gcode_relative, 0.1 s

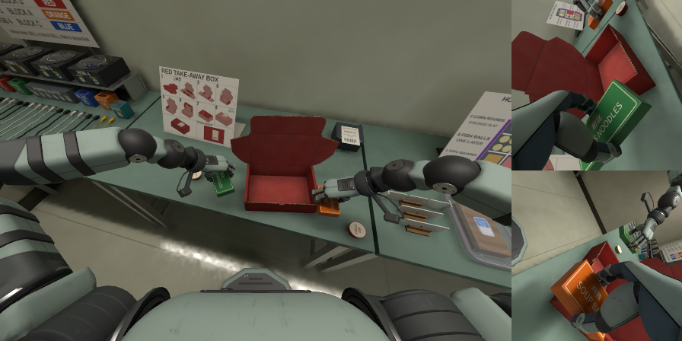R 364 -224 951, 17 -2 -99, 12 99 0, 53, tips 13 6 104, 20 71 105, 5 71 105, -9 36 47. L 448 116 953, 17 6 -98, -36 93 0, 53, tips 12 -7 104, 20 -72 106, 6 -72 105, -8 -36 47. Base. Head 0 54. Camera 126 -4 1432, 59 0 -81, 0 -100 0

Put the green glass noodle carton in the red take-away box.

T1 G91 G1 X0.0 Y0.0 Z0.0 A0.0 B0.0 C0.0 S37.7
T2 G91 G1 X0.0 Y0.0 Z0.0 A0.0 B0.0 C0.0 S38.2
M100 (base) -5.4 -17.6 -0.3
